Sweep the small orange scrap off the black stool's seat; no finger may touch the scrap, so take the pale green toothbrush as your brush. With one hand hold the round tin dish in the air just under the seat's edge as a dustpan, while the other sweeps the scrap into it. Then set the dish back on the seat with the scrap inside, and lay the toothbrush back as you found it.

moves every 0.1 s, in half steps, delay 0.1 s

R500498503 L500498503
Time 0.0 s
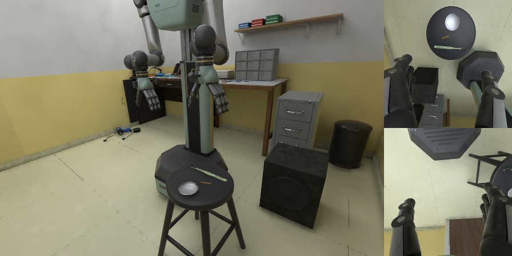C520 R436551485499600500578501438126t500425645i523574647m500574647r477574647e443493565 L514540417500600501421500562126t500576645i523426647m500426647r477426647e536493500

Li500498499r500498499
Li500490495r500490495
R499500502 L499498502i500486493r500486493
Li500481489r500481489
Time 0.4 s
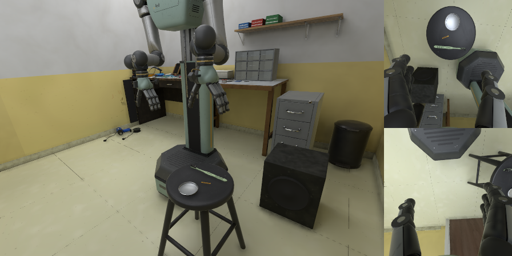C520 R436551485499600500578501438126t500425645i523574647m500574647r477574647e443493565 L514540417500600501421500562126t500576645i523418643m500426647r477418643e536493500

Li500485491r500485491
Li500488492r500488492
Li500491493r500491493
hold
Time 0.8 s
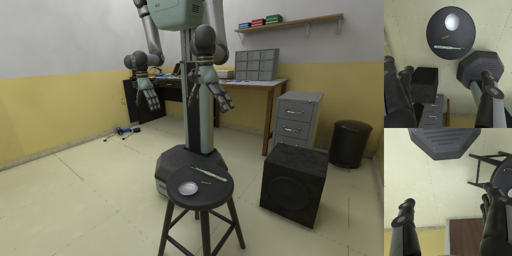C520 R436551485499600500578501438126t500425645i523574647m500574647r477574647e443493565 L514540417500600501421500562126t500576645i523401632m500426647r477401632e536493500

hold
hold
L498496499498502499500
L497494492497504497500
L496492483494506495500
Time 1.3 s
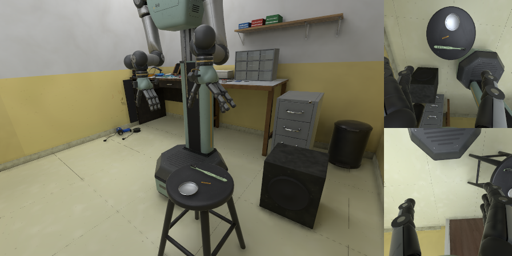C520 R436551485499600500578501438126t500425645i523574647m500574647r477574647e443493565 L513540416501600500422501562126t500576645i523398629m500426647r477398629e537493499

L495490478491510495500
L492486472490512494500e502498486
L487484466489514491500e504498480
L485480459485518490500e508498472
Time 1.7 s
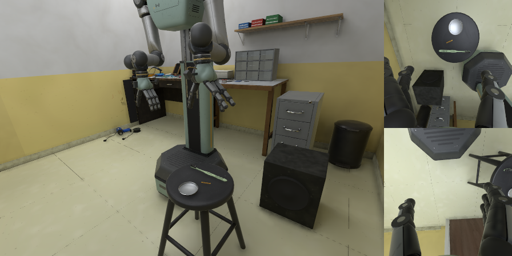C520 R436551485499600500578501438126t500425645i523574647m500574647r477574647e442493565 L512537410505600493427508568126t500576645i523398629m500426647r477398629e538493495

L482478453483522489500e510496469
L476474448482524490500e511494465
L470472446481526489500e513492461
L466468445478528489500e515490460
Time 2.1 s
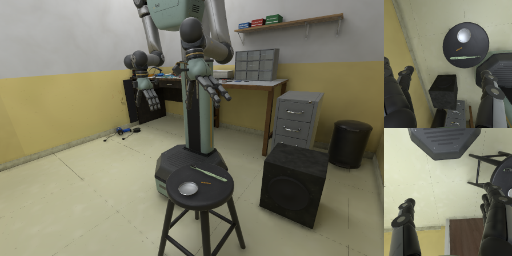C520 R436551485499600500578501438126t500425645i523574647m500574647r477574647e443493565 L508533399511597480441523577126t500576645i523398629m500426647r477398629e541491488

L461466443476530488500e517488459
L455466445476534488500e516484456
L449466449476536488500e517482452
L447468455478538489500
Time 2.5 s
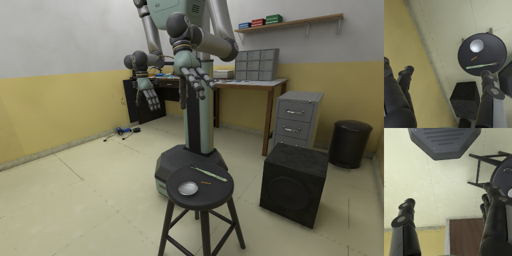C520 R436551485499600500578501438126t500425645i523574647m500574647r477574647e442493565 L498526386514591461464542583126t500576645i523398629m500426647r477398629e545488477

L444472460479542487500
L442478469481544489500e521472447
L446484477483544489500e523468446
L451492487489548485500e523466446
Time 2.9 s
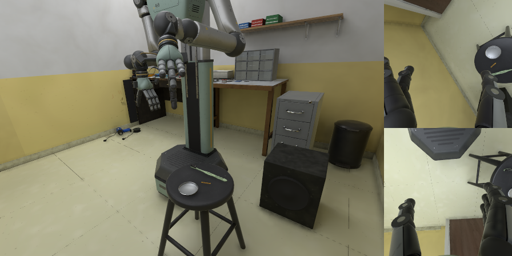C520 R436551485499600500578501438126t500425645i523574647m500574647r477574647e443493565 L486521376507582444495557582126t500576645i523398629m500426647r477398629e551481465

L460504495494552482500e521460444
L473518498501560474500e521454442
L491530489505574460500e515446434
L512536476510588445500e507438427
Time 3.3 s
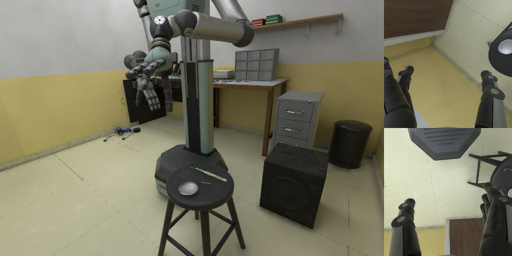C520 R436551485499600500578501438126t500425645i523574647m500574647r477574647e442493565 L478523374496580441541555572126t500576645i523398629m500426647r477398629e555471451

L536532465514590441500e500438432
L555524457515584442500e499438439
L570514458516578445500e499438446
L579502460519576447500e499434449
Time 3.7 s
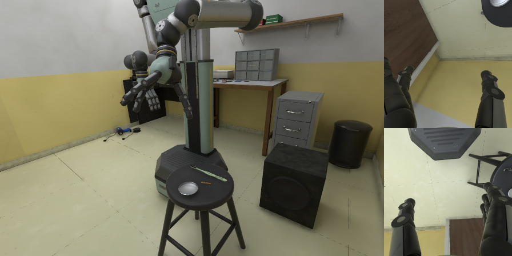C520 R436551485499600500578501438126t500425645i523574647m500574647r477574647e443493565 L487530366498587451594519529126t500576645i523398629m500426647r477398629e556457438

L567488468521574454500e495436454
L538472477519570466500e490440460
L498458487514568478500e486444464
L469452497510566485500e483448467
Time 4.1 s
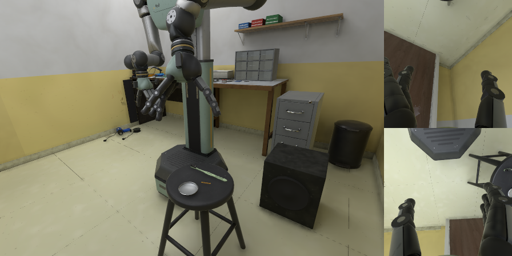C520 R436551485499600500578501438126t500425645i523574647m500574647r477574647e443493565 L498527359502593463596488475126t500576645i523398629m500426647r477398629e555443429

L459450502506564487500e482448469
L464452506505560488500e485448474
L475452508508558488500e487448478
L488452508508556488500e490448481
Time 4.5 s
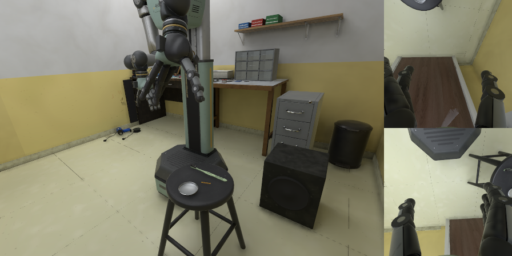C520 R436551485499600500578501438126t500425645i523574647m500574647r477574647e443493565 L490517360495595469571482432126t500576645i523398629m500426647r477398629e552431423

L495454509508556488500e495448485
L504456511508552488500e499448489
L510456513506548490500e502450491
L517458514509546489500e502452494
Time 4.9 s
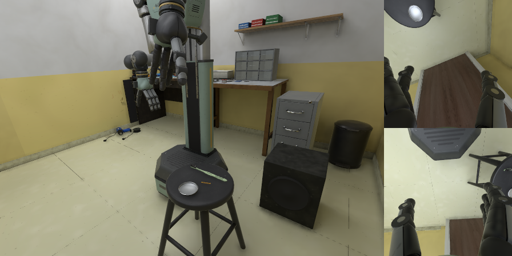C520 R436551485499600500578501438126t500425645i523574647m500574647r477574647e443493565 L490508361492597477536481408126t500576645i523398629m500426647r477398629e553420421

L524460515511544491500e500456494
L527460515509542492500e504456495
Re497500497 L528462516509540492500e506456500
Re495498496 L531464519510536495500e507462501
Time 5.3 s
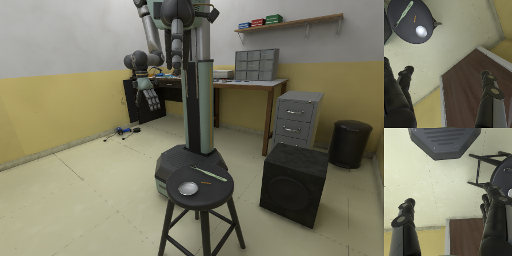C520 R436552485499600500578501438126t500425645i523574647m500574647r477574647e443494565 L495500364493599487502487401126t500576645i523398629m500426647r477398629e554410420

L533464520510534495500e509462505
L534470521511532496500e512466505
L533468520510530498500e510466506
L533470520511528499500e510470506
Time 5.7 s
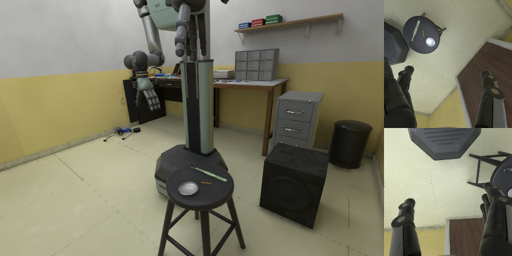C520 R436551485499600500578501438126t500425645i523574647m500574647r477574647e443493565 L503492369493600497473495404126t500576645i523398629m500426647r477398629e558402422

L531472522510526501500e512474508
L531474522510524501500e512478508
L529476522509522502500e508476506
L526478522509518502500e508480506
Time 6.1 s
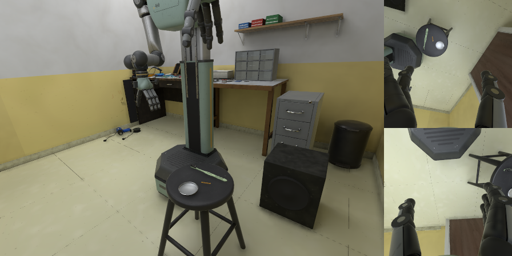C520 R436551485499600500578501438126t500425645i523574647m500574647r477574647e443493565 L510487373493600505457501410126t500576645i523398629m500426647r477398629e561396424

L523480522507516504500e508484506
L522482521509516505500e508486506
L520482520507514504500e506488505
L517484517506512502500e505490504
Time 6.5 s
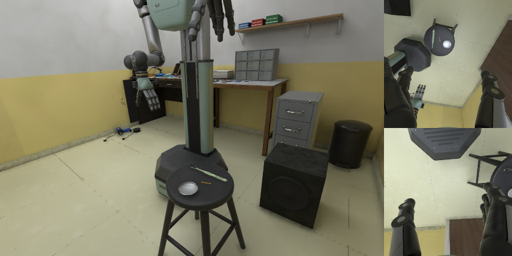C520 R436551485499600500578501438126t500425645i523574647m500574647r477574647e443493565 L515483377491599512446505416126t500576645i523398629m500426647r477398629e564393426

L513486516505512504500e505492504
L511488515505510504500e505492504
L511490515505506504500e505494504
L508492512503504503500e503496503
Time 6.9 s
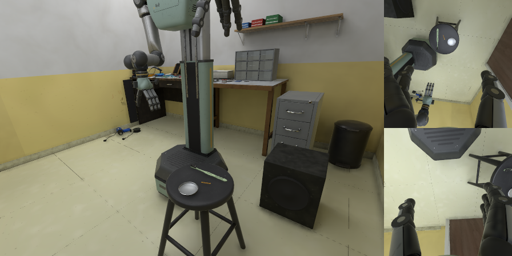C520 R436551485499600500578501438126t500425645i523574647m500574647r477574647e443493565 L518481380489598516439506421126t500576645i523398629m500426647r477398629e566391427

L505494510502504501500e497494500
L503494505502504501500
hold
hold
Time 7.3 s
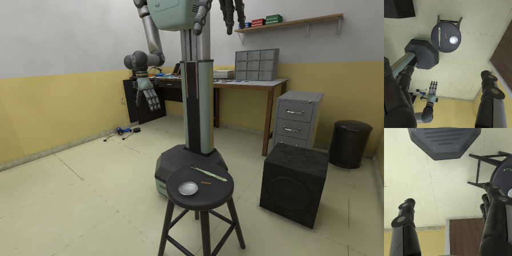C520 R436551485499600500578501438126t500425645i523574647m500574647r477574647e443493565 L519480381488598518437507423126t500576645i523398629m500426647r477398629e566391428

hold
hold
L500496506
L499496507
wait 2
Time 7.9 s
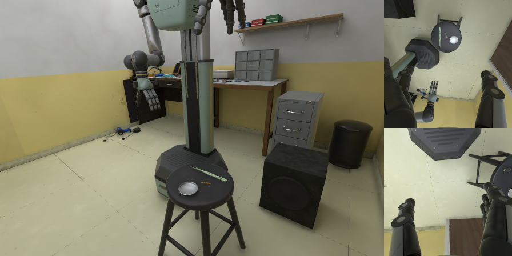C520 R436551485499600500578501438126t500425645i523574647m500574647r477574647e443493565 L519480381488598518437507423126t500576645i523398629m500426647r477398629e567391428

hold
R500498500
R499494492497500500500
R501488477494500500500
R501484462490500499500
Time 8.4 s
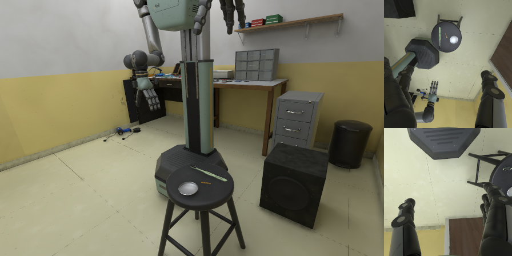C520 R436550483499600499578500438126t500425645i523574647m500574647r477574647e442493564 L519480381488598518437507423126t500576645i523398629m500426647r477398629e567391428

R504478446488502498500
R503470434486502498500
R505462423483500499500
R506456413480500499500
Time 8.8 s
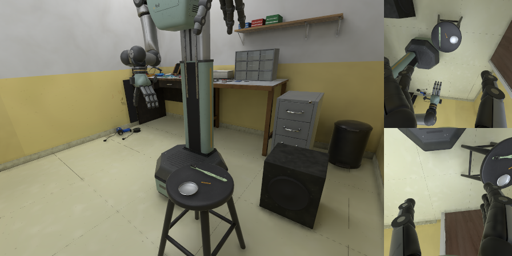C520 R437544468500599488578493438126t500425645i523574647m500574647r477574647e436492556 L519480381488598518437507423126t500576645i523398629m500426647r477398629e567391428

R507450406477500499500
R506444400477500499500
R506434395474500499500
R524422389470494498500
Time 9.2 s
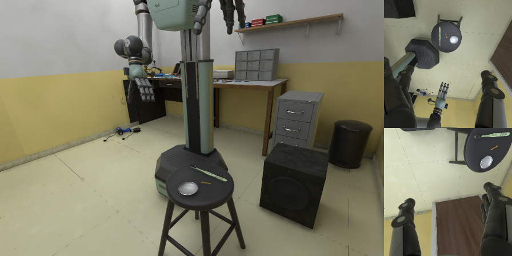C520 R439532445500596471578482440126t500425645i523574647m500574647r477574647e426488542 L519480381488598518437507423126t500576645i523398629m500426647r477398629e567391428

R552408387467484498500
R575398393466476497500e467452422
R585396404467472498500e468442420 L502496504
R586400418472470499500e471436420
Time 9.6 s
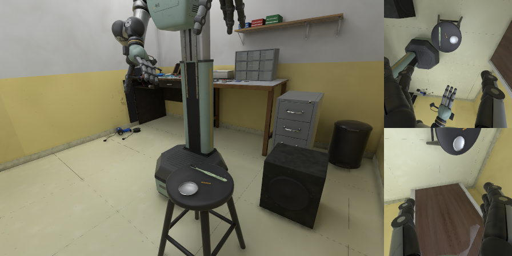C520 R453511420507586450586469458126t500425645i523574647m500574647r477574647e418478526 L519480381488598518437507423126t500576645i523398629m500426647r477398629e567391428

R588404428473468501500e473430421
R579416444475468502500e475430431
R577422453478470505500e479424435
R568436466481472507500e484424442
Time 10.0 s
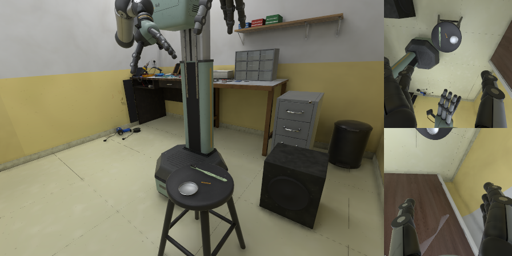C520 R472492406518576438593467486126t500425645i523574647m500574647r477574647e413462510 L519479381488598518437507423126t500576645i523398629m500426647r477398629e567391428

R563442472482472508500e486420446
R551454478487472510500e491422453
R541462483489476509500e495426459
R532470488491478511500e497430466
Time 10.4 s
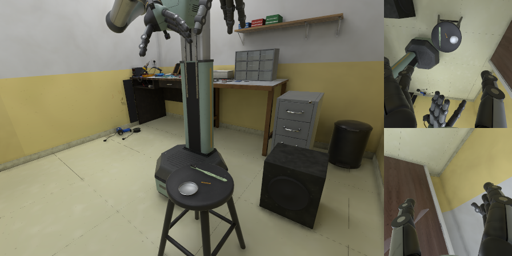C520 R484482400525571434596473508126t500425645i523574647m500574647r477574647e411445500 L519480381488598518437507423126t500576645i523398629m500426647r477398629e567391428

R522476490492480512500e499434470
R515480492494484510500e502440476
R509484492495486509500e503448481
R504486493495488509500e506454484
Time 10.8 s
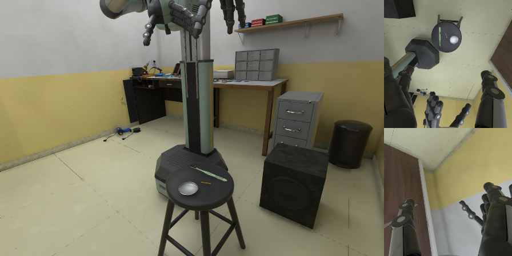C520 R488478397528570434596482522126t500425645i523574647m500574647r477574647e410432494 L519479381488598518437507423126t500576645i523398629m500426647r477398629e567391428

R501490496498492509500e508464488
R500492497499494507500e508472491
R500494500499496504500e508482494
R499494502499498502500e503488497
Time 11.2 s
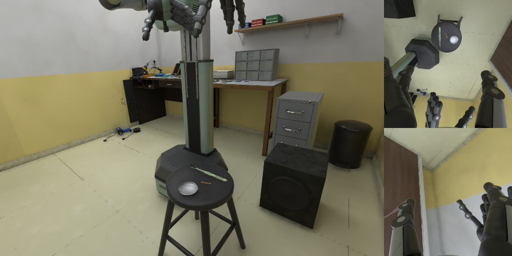C520 R488477395527571435596488527126t500425645i523574647m500574647r477574647e411426493 L519479381488598518437507423126t500576645i523398629m500426647r477398629e567391428

hold
hold
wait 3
R500496506
hold
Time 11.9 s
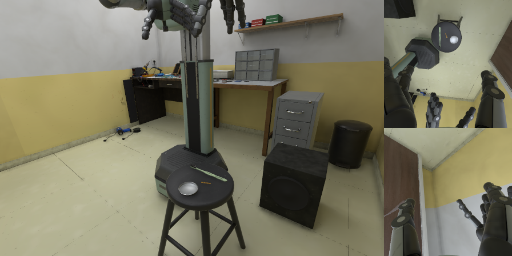C520 R488477395527570435596488527126t500425645i523574647m500574647r477574647e410425492 L519479381488598518437507423126t500576645i523398629m500426647r477398629e567391428

R500496506
hold
hold
hold
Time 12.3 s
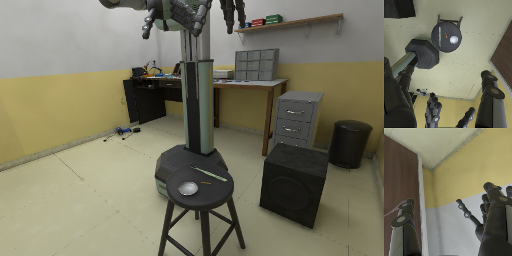C520 R488476396527570435596488527126t500425645i523574647m500574647r477574647e410425492 L519479381488598518437507423126t500576645i523398629m500426647r477398629e567391428

R499500504 L499500504
R499504504e504506498 L499504504e493506496
R499512504e504514498 L500510503e494516495
R500518503e506520500 L500516503e495520496
R499522502e506526500 L500524503e494524498
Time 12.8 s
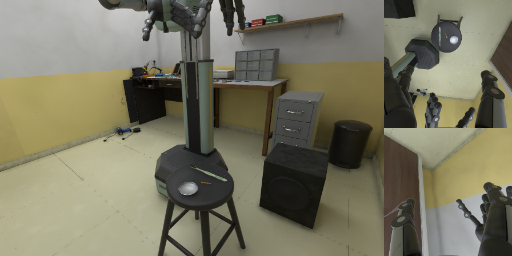C520 R488478396527570435596488527126t500425645i523574647m500574647r477574647e410428493 L519482381488598518437507423126t500576645i523398629m500426647r477398629e567394428

R500530503e504532498 L499530504e494532498
R499534504e504538498 L499534504e494538498
R500540503e506542500 L500540503e493540496
R500546503e506544500 L500546503e494542495
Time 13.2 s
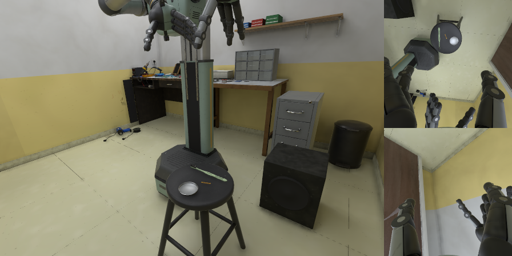C520 R488486396527570435596488527126t500425645i523574647m500574647r477574647e410436493 L519489381488598518437507423126t500576645i523398629m500426647r477398629e567402428

R499548504e506544500 L500546503e494542495
R499538504e504540498 L500538503e494538498
R500536503e504540498 L499536504e494540498
R500540503e506544500 L499540504e494544498
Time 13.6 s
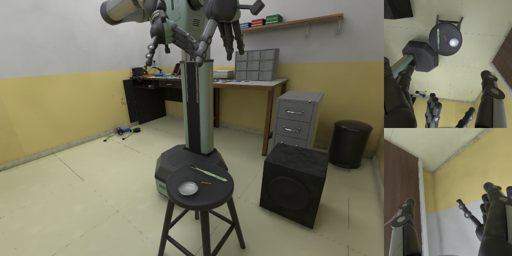C520 R488496396527571435596488527126t500425645i523574647m500574647r477574647e410446493 L519500381488598518437507423126t500576645i523398629m500426647r477398629e567411428

R500540503e506542500 L500540503e495542496
R500536503e504536498 L500536503e494536498
R500536503e504538498 L500536503e494538498
R499538504e504542498 L499538504e494542498
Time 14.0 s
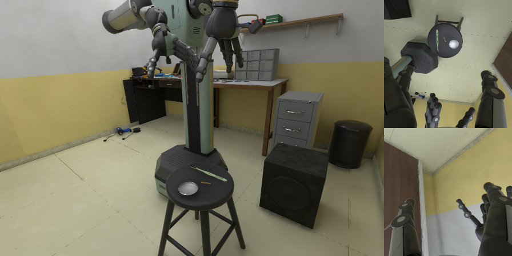C520 R488506396527570435596488527126t500425645i523574647m500574647r477574647e410455493 L519509381488598518437507423126t500576645i523398629m500426647r477398629e567420428

R499540504e504544498 L500540503e495544496
R499542502e506544500 L500542503e495544496
R499536502e506538500 L500536503e494538498
R500532503e504536498 L500532503e494536498
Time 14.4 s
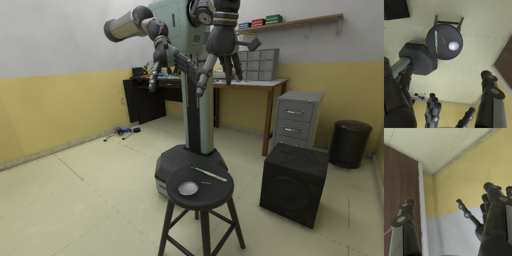C520 R488515396527571435596488527126t500425645i523574647m500574647r477574647e410464493 L519518381488598518437507423126t500576645i523398629m500426647r477398629e567429428

R499538504e504542498 L499536504e494540498
R500542503e506544500 L499542504e494544498
R500542503e506544500 L500542503e495544496
R500538503e506540500 L500538503e495538496
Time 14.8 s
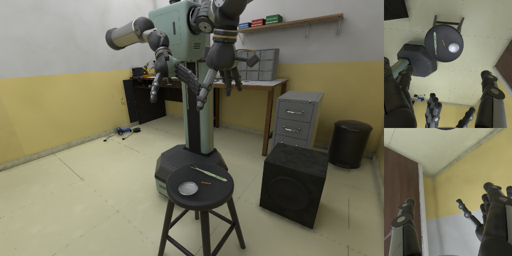C520 R488524396527571435596488527126t500425645i523574647m500574647r477574647e410473493 L519527381488598518437507423126t500576645i523398629m500426647r477398629e567439428

R500532503e504534498 L500532503e494534498
R499536504e504538498 L500536503e494538498
R500538503e504540498 L500538503e494540498
R499542502e504544498 L500542503e494544498
